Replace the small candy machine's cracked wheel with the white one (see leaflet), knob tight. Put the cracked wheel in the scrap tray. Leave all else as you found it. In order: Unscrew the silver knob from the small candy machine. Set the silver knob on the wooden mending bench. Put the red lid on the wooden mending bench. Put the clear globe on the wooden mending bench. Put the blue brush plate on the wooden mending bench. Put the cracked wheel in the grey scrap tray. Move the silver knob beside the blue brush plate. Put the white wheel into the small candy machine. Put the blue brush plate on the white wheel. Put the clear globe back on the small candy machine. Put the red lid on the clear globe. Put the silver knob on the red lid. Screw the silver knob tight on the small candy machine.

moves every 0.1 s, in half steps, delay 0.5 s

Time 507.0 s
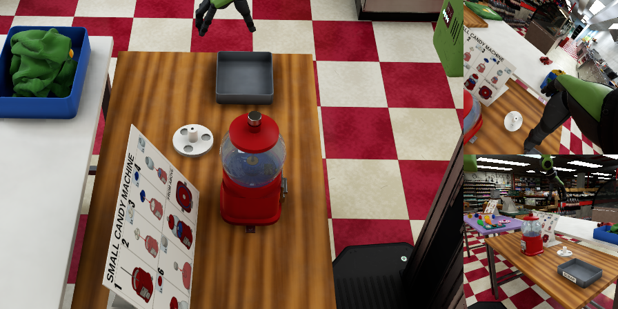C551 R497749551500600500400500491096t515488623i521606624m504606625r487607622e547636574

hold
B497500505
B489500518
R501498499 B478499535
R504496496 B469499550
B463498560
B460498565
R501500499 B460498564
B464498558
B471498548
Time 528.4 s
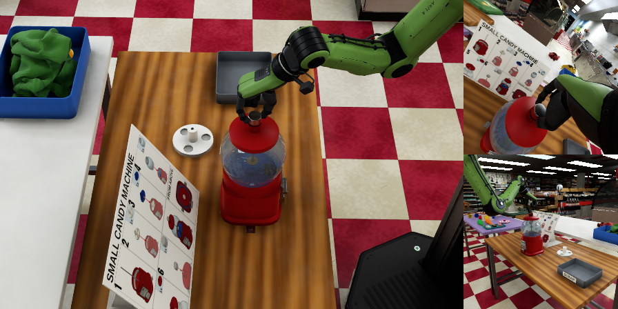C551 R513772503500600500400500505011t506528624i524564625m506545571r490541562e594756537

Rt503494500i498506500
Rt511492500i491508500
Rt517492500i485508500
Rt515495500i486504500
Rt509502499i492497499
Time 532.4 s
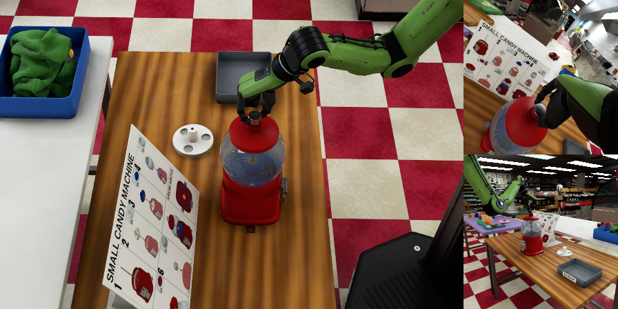C551 R513772503500600500400500505009t503530624i527563626m506545571r490541562e594756537

Rt512491500i489508500
Rt516492500i484507500
Rt514496500i487503500
Rt508505499i493495499
Rt504514497i499486497
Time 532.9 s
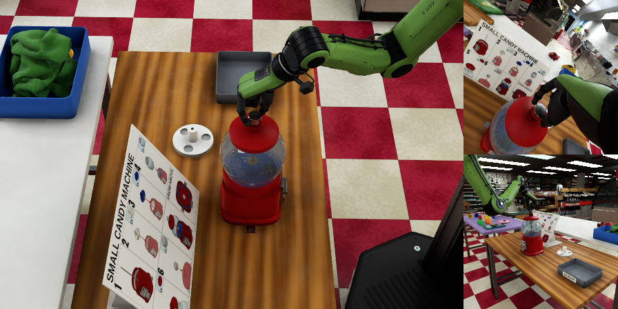C551 R513772503501600500400501505008t496531624i533563626m506545571r490541562e594756537

Rt502518496i502482496
Rt498517496i503483495
hold
Rt497517496i503483495
Rt497518496i503483495
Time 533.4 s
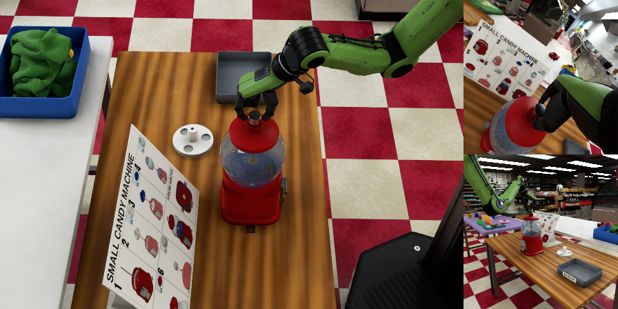C551 R513772503501600500400501505019t514523624i515570626m506545571r490541562e594756537

Rt497519496i504482495
Rt498520496i504482495
Rt500521497i503481495
Rt501521497i500481495
hold
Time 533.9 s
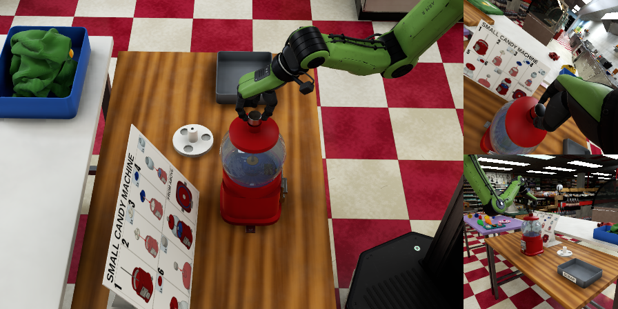C551 R513772503500600500400500505014t512526624i517566625m506545571r490541562e594756537

Rt497502500i503498500
Rt495499500i504501500
Rt496498500i504502500
Rt501495500i499505500
Rt509492500i492508500
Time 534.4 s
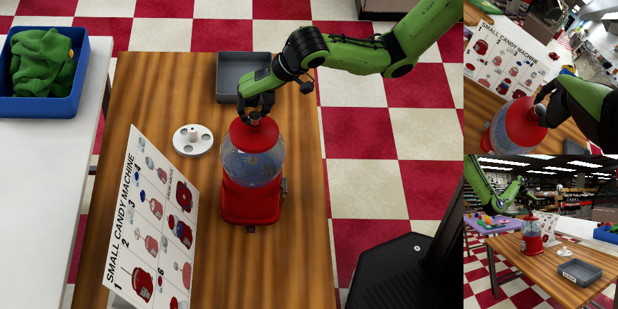C551 R513772503500600500400500505008t502531624i528562626m506545571r490541562e594756537

Rt516491500i486508500
Rt516494500i485506500
Rt510501499i490498499
Rt505511498i497489498
Rt502517496i501482496
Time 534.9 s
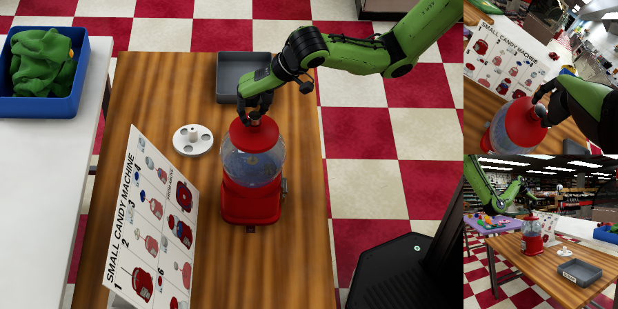C551 R513772503501600500400501505009t496530624i533563626m506545571r490541562e594756537

Rt498517496i502483496
Ri503484495
Rt497517496i503484495
Rt498518496i504483495
Rt498519496i504483495
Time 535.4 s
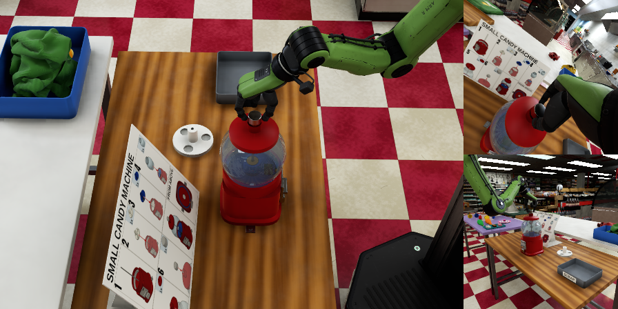C551 R513772503501600500400501505017t515525624i515568625m506545571r490541562e594756537

Rt498520496i504483495
Rt499520497i502482495
Rt501520497i501482495
Rt503520497i499482495
Rt496503500i504497500
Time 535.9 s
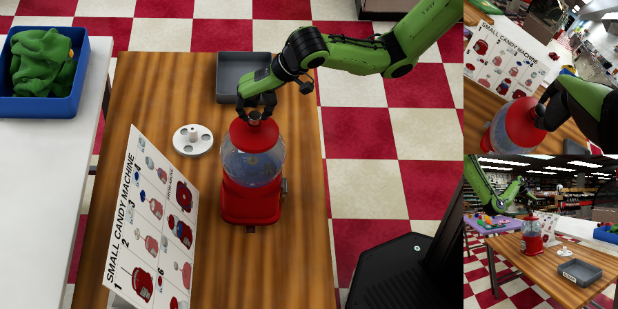C551 R513772503500600500400500505014t511526624i518566625m506545571r490541562e594756537

Rt496500500i504500500
Rt495498500i504502500
Rt499497500i501504500
Rt506493500i495507500
Rt513491500i487508500
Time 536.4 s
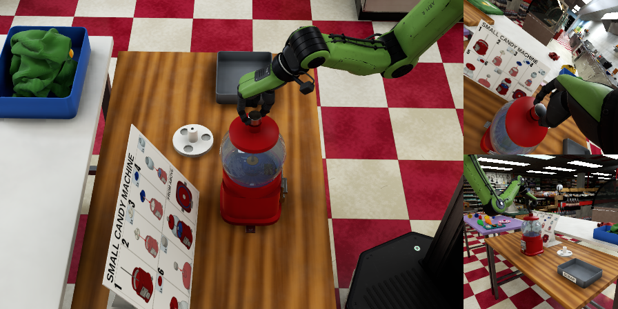C551 R513772503500600500400500505006t501532624i529561626m506545571r490541562e594756537

Rt516492500i484507500
Rt512498499i488502499
Rt507507498i494493498
Rt504515497i500485497
Rt502518496i502482496
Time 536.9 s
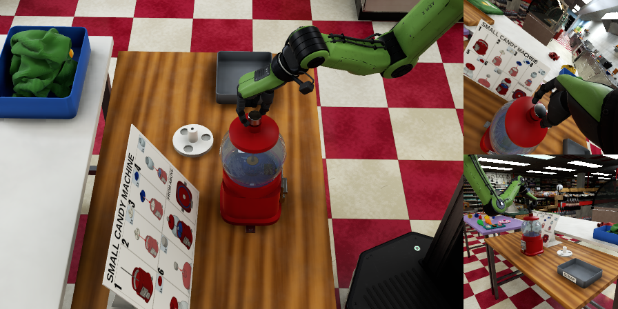C551 R513772503501600500400501505009t497530624i533564626m506545571r490541562e594756537

Rt498517496i503483496
hold
Rt497517496i504483495
Rt497518496i504483495
Rt498520496i505482495
